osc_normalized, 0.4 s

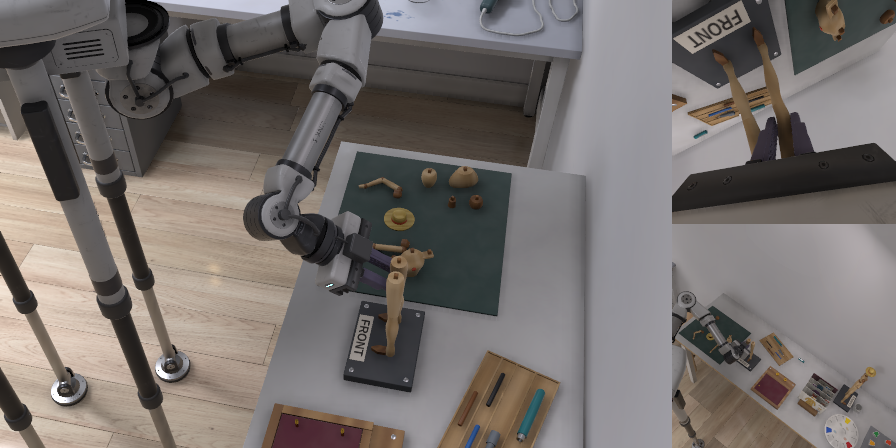R 577 -377 157, 77 -19 -61, 42 87 26, 20. Base. Camera 342 -1086 1098, 14 66 -74, 98 -21 -1

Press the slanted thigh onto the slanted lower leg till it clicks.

[0.001, -0.003, -0.032, 0.000, 0.000, 0.000, 1.00, 0.000, 0.000, 0.000]
